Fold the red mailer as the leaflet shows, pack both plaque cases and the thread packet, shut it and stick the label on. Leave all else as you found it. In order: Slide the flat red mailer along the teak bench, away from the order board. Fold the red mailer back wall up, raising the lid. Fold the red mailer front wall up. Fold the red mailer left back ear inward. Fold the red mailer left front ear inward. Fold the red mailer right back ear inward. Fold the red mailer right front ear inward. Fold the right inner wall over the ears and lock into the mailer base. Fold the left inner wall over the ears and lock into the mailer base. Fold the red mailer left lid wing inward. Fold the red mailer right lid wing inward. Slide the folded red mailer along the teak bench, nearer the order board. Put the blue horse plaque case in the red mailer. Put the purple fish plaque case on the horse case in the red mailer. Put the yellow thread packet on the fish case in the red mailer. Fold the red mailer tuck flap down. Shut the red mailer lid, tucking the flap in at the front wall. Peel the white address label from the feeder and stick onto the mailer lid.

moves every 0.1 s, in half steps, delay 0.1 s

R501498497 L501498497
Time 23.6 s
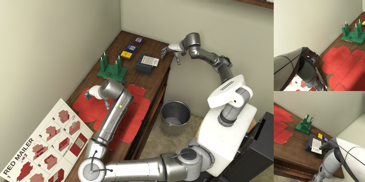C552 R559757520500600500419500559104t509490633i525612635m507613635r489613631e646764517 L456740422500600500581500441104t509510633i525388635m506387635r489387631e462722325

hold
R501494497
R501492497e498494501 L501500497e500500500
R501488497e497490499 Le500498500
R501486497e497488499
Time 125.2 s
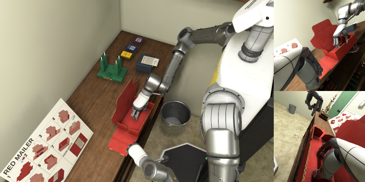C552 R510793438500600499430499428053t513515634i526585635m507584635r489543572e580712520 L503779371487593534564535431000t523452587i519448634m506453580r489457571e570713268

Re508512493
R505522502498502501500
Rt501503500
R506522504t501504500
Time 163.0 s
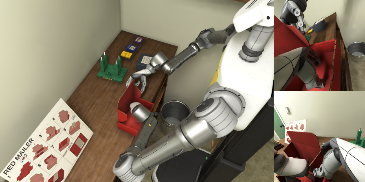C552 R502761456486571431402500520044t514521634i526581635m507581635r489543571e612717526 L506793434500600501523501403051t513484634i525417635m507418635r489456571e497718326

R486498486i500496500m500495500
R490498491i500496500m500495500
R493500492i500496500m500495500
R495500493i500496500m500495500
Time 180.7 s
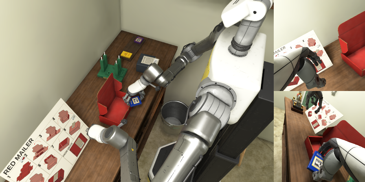C552 R500770443500600501406501466064t512510634i526590635m507591635r489547560e589734513 L459754380500598519590509458051t513483634i525415636m507416635r489457572e508682278

R397522473498494501500t501522497
R403542496t501522497
R432542507t501522497
R471520508t501522498
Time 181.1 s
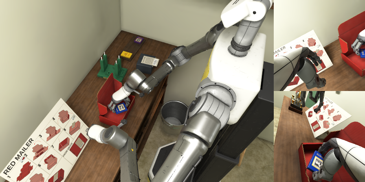C552 R481776437501600501408502461064t512510634i526590635m507591635r489547560e570732503 L459754380500598519590509458051t513483634i525415636m507416635r489457572e508682278

Rt501522498
Rt501522498
Rt501522498
Rt501522498
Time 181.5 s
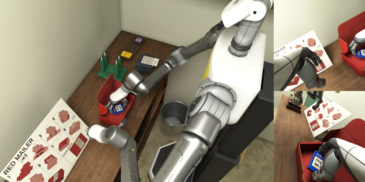C552 R477778437500600501408500462064t512510634i526590635m507591635r489547560e569732502 L459754380500598520590509458051t513483634i525415636m507416635r489457572e508682278

Rt501522497
R501500504t501522497
R501500504t501522497
Rt501522498
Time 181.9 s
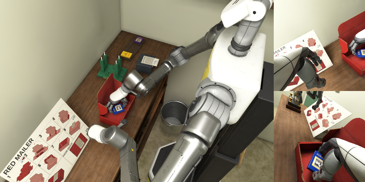C552 R476779438500600501408500462064t512510634i526590635m507591635r489547560e569732502 L459754380500598520590509458051t513483634i525415636m507416635r489457572e508682278

Rt501522498
R503498501t501522498
R503502501t501522498
R501528502t501522498
R501552502t501522497e505506490
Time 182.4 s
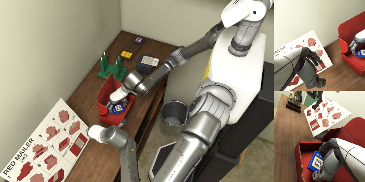C552 R476780438500600501408500462064t512510634i526590635m507591635r489547560e569732502 L459754380500598520590509458051t513483634i525415636m507416635r489457572e508682278

R501554504t501522497m500490498
R501540502t501522497
R501530502t501522498
R501522502t501522498
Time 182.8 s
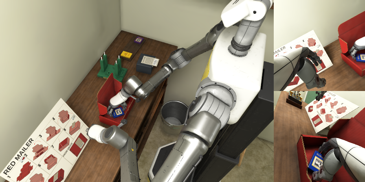C552 R476791438500600501408501462064t512510634i526590635m507591635r489547560e570734500 L459754380500598520590509458051t513483634i525415636m507416635r489457572e508682278

R503512501t501522498
Rt501522497
Rt501522498
Rt501522498
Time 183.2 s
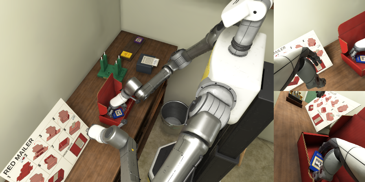C552 R476793438500600500408500462066t512509634i526591635m507591635r489547560e571735499 L459754380500598520590509458051t513483634i525415636m507416635r489457572e508682278

Rt501517499i499492500m500493499
Rt500506500i500497500m500497500
Rt500499500i500501500m500501500
hold
Ri500501500m500501500
Rt500500499i500501500m500501500
Rt500498500i500503500m500503500
Rt499494500i500507500m500508500r500499503
Rt499493500i500510500m500511500r500497506
Rt499496500i500509499m500510500r500497507
Rt500499500i500503500m500507500r500498507
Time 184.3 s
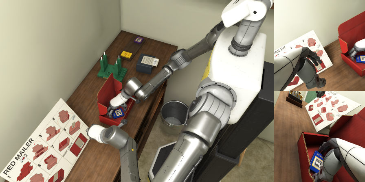C552 R476793438500600500408500462076t511504634i526596635m507596635r489546562e571735499 L459754380500598520590509458051t513483634i525415636m507416635r489457572e508682278

Rt500501500i500499500
Ri500497500r500500503
Ri500498500m500502501
Rm500501501r500500501
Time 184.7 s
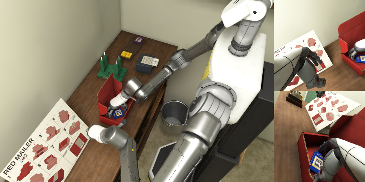C552 R476793438500600501408500462083t511502633i526600635m507603635r489544571e571735499 L459754380500598520590509458051t513483634i525415636m507416635r489457572e508682278

Rm500500501
hold
R503492501t500503500i500497500m500499500
R508446499t501504500i500496500m500495500
R518398498
R551398501m500495500
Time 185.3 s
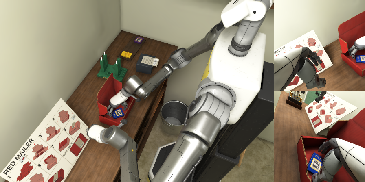C552 R476788438500600500408500462079t511504633i526597635m507601635r489544571e571734500 L459754380500598520590509458051t513483634i525415636m507416635r489457572e508682278

R587422507m500497500
R608452529499506498500e572504549
R611474554499514498500e592504550
R592486584499522498500e600498549
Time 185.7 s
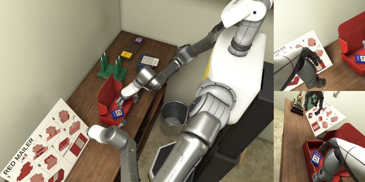C552 R495771442499600500406499465074t511506633i526596635m507596635r489544571e581734509 L459754380500598520590509458051t513483634i525415636m507416635r489457572e508682278

R568490607499530498500e598488548
R553492619501534497500e591480546
R546494624502534499500e584474544
R535494628502532499500
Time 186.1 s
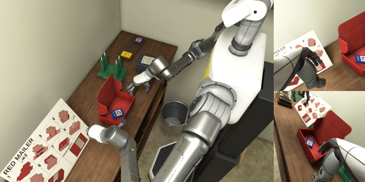C552 R509769465500600500401500487074t511506633i526596635m507596635r489544571e602732519 L459754380500598520590509458051t513483634i525415636m507416635r489457572e508682278

R523492630502530499500
R515492631502530499500
R509494633500528500500
R506492631500526500500e535456539
